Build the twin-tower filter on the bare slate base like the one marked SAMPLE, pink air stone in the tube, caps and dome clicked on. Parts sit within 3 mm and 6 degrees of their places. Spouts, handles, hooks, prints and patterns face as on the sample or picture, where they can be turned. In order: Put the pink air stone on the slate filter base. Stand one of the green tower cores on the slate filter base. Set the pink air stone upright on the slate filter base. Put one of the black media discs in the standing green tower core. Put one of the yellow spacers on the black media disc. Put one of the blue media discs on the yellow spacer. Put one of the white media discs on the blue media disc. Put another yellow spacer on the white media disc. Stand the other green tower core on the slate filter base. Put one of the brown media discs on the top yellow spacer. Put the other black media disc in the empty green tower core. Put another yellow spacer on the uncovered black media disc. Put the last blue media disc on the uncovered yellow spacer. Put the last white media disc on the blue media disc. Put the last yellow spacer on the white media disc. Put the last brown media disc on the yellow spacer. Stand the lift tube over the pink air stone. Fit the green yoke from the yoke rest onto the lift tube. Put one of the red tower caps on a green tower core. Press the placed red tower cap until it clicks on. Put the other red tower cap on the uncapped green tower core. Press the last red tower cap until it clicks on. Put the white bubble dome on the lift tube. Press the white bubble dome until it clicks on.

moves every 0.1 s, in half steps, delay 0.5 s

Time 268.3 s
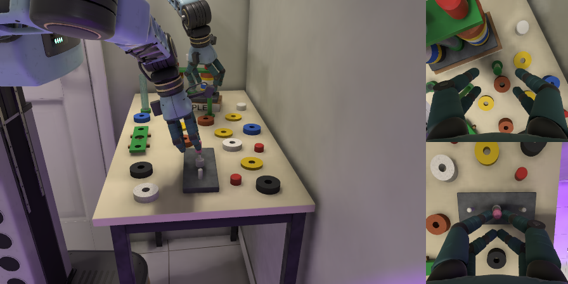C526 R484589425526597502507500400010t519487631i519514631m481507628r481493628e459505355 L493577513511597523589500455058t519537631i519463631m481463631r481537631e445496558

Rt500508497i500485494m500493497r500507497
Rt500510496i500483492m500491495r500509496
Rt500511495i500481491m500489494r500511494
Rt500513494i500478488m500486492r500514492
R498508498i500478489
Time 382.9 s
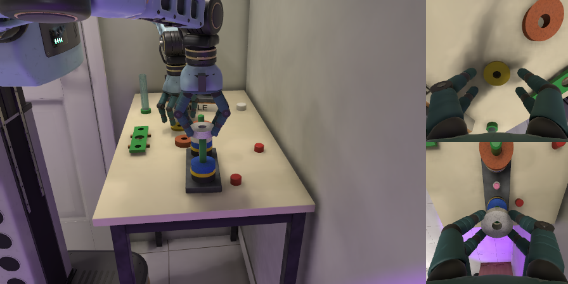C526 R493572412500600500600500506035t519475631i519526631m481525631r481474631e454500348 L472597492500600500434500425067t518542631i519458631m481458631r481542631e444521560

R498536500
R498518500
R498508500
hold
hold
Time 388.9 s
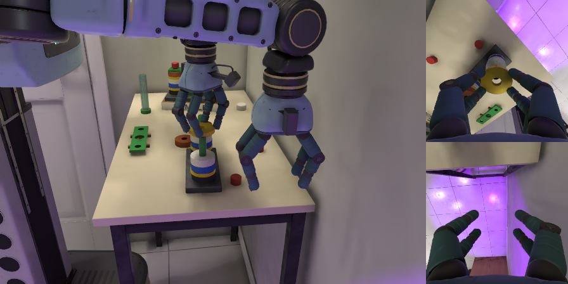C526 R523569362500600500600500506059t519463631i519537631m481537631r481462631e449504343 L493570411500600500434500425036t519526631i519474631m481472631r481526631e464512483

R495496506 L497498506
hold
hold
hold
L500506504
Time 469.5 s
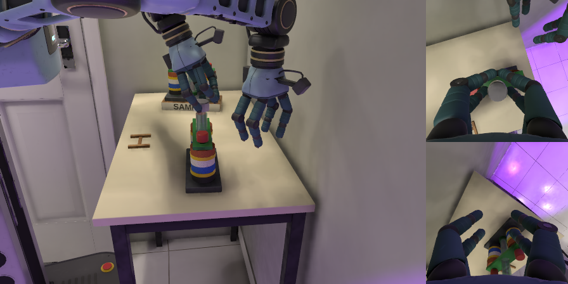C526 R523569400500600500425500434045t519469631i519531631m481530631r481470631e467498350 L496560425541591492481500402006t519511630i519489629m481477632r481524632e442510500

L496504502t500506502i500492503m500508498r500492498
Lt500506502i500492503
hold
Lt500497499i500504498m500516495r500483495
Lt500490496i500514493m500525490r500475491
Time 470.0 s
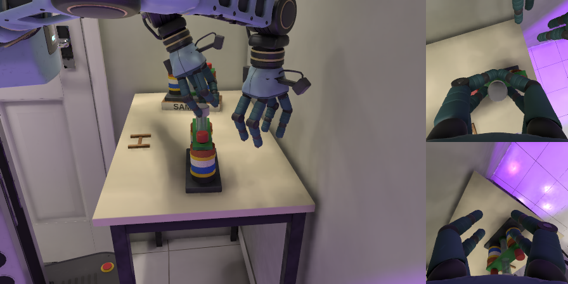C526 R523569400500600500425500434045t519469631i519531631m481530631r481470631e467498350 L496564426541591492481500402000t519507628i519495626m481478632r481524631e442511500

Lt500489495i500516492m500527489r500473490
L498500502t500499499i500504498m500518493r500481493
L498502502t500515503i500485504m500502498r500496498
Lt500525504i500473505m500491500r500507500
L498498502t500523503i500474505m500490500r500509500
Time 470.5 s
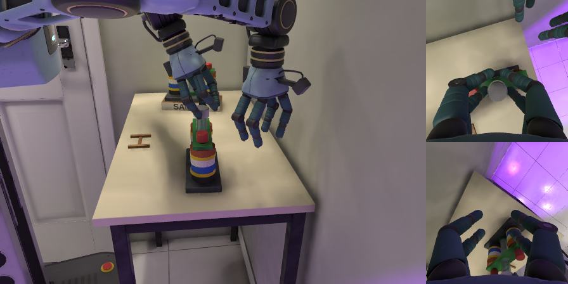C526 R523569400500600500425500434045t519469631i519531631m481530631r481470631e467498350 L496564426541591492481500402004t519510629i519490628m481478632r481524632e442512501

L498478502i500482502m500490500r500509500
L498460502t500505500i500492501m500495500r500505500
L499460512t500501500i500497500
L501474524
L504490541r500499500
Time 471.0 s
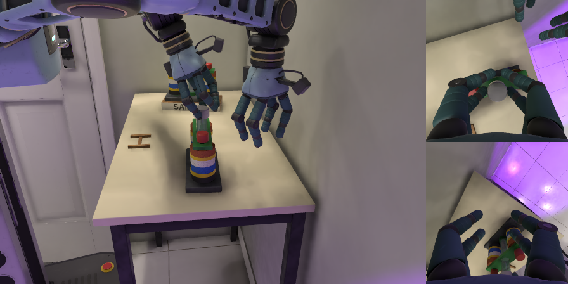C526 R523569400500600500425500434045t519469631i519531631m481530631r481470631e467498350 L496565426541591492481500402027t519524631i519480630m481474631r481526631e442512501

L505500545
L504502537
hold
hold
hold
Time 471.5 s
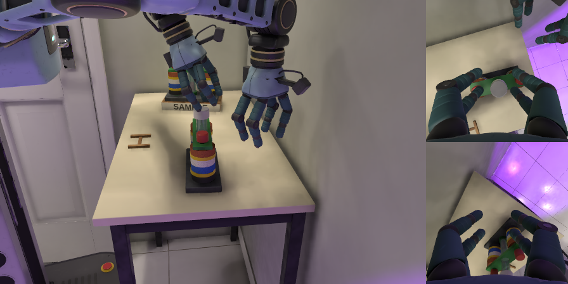C526 R523569400500600500425500434045t519469631i519531631m481530631r481470631e467498350 L496559428541591492481500402048t519532631i519468631m481468631r481533631e442509504

hold
hold
L498504502
L498510502
L498516500
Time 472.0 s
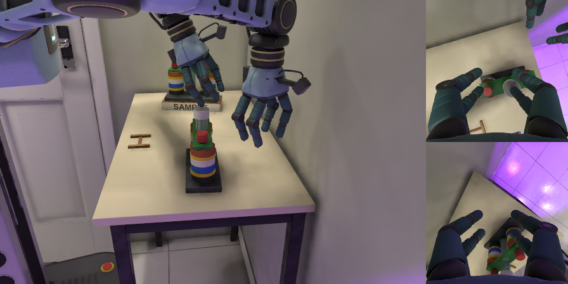C526 R523569400500600500425500434045t519469631i519531631m481530631r481470631e467498350 L497559434541591492481500402048t519532631i519468631m481468631r481532631e441509507

L500520502
L500526502r500501500
L502530504
L504530504
Lr500501502
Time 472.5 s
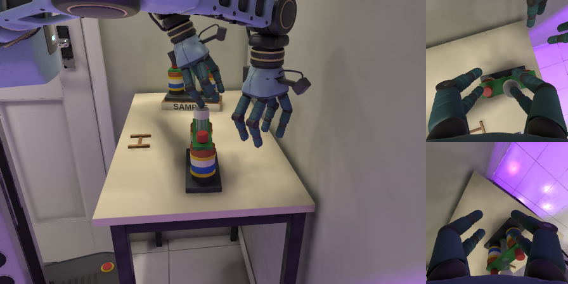C526 R523569400500600500425500434045t519469631i519531631m481530631r481470631e467498350 L497560433541591492481500402048t519532631i519468631m481468631r481532631e442510507

L502526504506502499500r500501503
Lr500501504
hold
Lr500500505
L500516502
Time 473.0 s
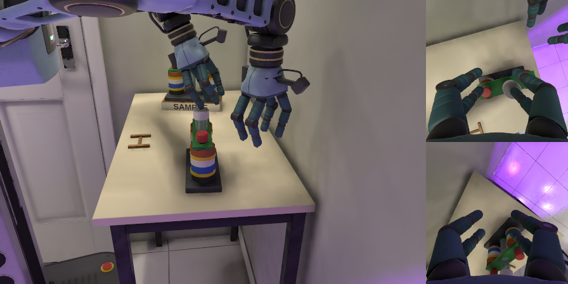C526 R522569400500600500425500434045t519469631i519531631m481530631r481470631e467498350 L497562433541591489481497402048t519532631i519468631m481468631r481532628e441511508

L498498502r500500505
L496490500
L496490500
L496494500
hold
R496496502 Lr500500499
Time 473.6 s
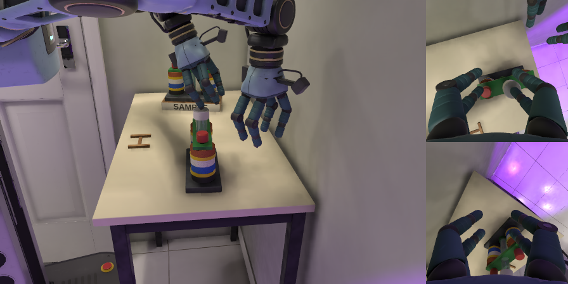C526 R522569400500600500425500434045t519469631i519531631m481530631r481470631e467498350 L497561433540591489480496402048t519532631i519468631m481468631r481532631e441511508

Lr500500498
Lr500500497
hold
hold
L493476511501500506500t500506500i500494500m500495500r500506500
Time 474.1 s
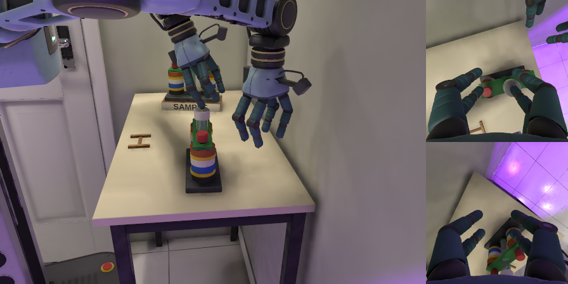C526 R523569400500600500425500434045t519469631i519531631m481530631r481470631e467498350 L497560433541591491480500402048t519532631i519468631m481468631r481532634e441509507

L489454525503500512500t500518500i500482500m500483500r500518500
L485434551506500523500t500525500i500475500m500475500r500525500
L478428574507500531500
L472426592506500537500r500513499
L467428599508500539500
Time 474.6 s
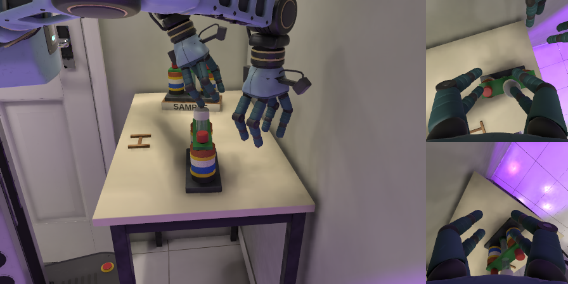C526 R523569400500600500425500434045t519469631i519531631m481530631r481470631e467498350 L497560433541591492480500402048t519532631i519468631m481468631r481532631e441509507

L467432603508500539500
L467442599508500537500
L473470582507500531500
L480498558506500523500
L486512533
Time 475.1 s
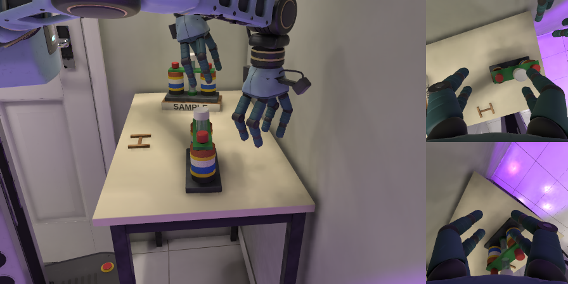C526 R523569400500600500425500434045t519469631i519531631m481530631r481470631e467498350 L493547446524597495480500402098t519557631i519444631m481444632r481556631e440503515

L492510515
hold
hold
hold
R488478503t500488500i500512500m500513500r500487500
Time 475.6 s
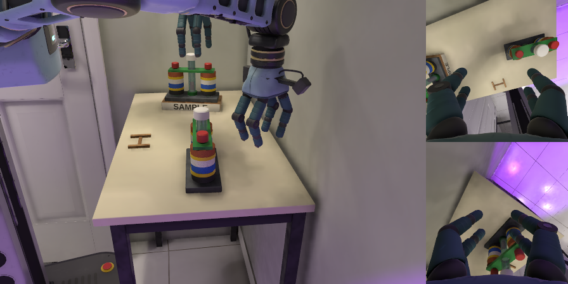C526 R523569400500600500425500434045t519469631i519531631m481530631r481470631e467498350 L487539463502600500480500402099t519558631i519443631m481442631r481558631e438501521

R477454506t500476500i500524500m500525500r500475500
R465426508t500475500i500526500m500526500r500473500
R457408509m500519500
R451400511
R449404511
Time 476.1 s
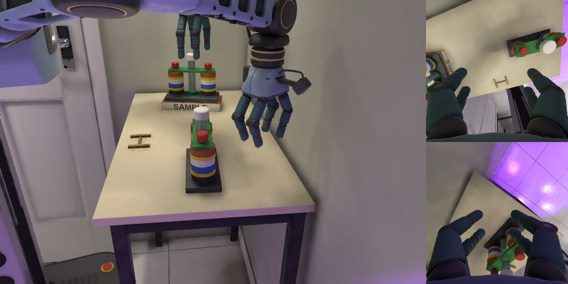C526 R523568400500600500425500434049t519467631i519532631m481532631r481469631e467498349 L487540464500600500480500402099t519558631i519443631m481442631r481558631e438501521

R457438509
R467474507
hold
hold
hold
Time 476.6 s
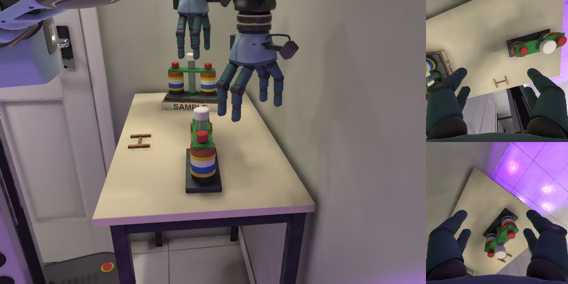C526 R515551402501600500425501434098t519443631i519557631m481558631r481442631e462495345 L487540464500600500480500402099t519558631i519443631m481442631r481558631e438501521

hold
R496498504
hold
hold
hold
hold
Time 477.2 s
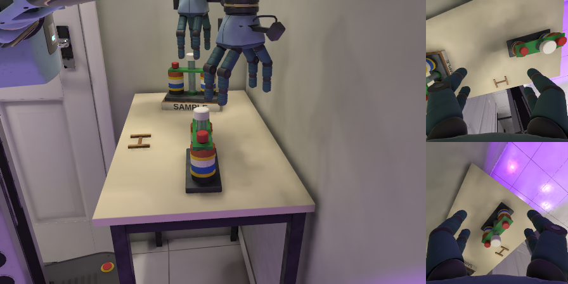C526 R511548403500600500425500434099t519443631i519558631m481558631r481442631e461494344 L487540464500600500480500402099t519558631i519443631m481442631r481558631e438501521

hold
hold
hold
hold
hold
hold
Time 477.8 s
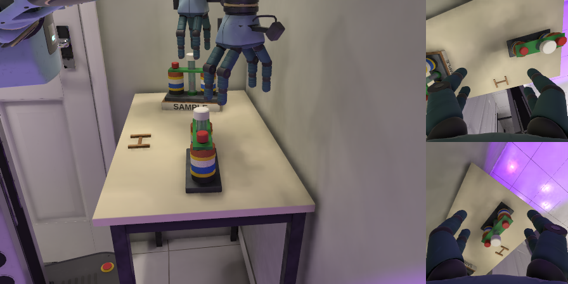C526 R511548403500600500425500434099t519443631i519558631m481558631r481442631e461494344 L487540464500600500480500402099t519558631i519443631m481442631r481558631e438501521

hold
hold
hold
hold
hold
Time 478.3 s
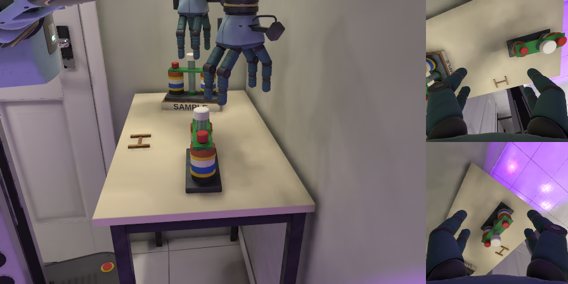C526 R511548403500600500425500434099t519443631i519558631m481558631r481442631e461494344 L487540464500600500480500402099t519558631i519443631m481442631r481558631e438501521

done
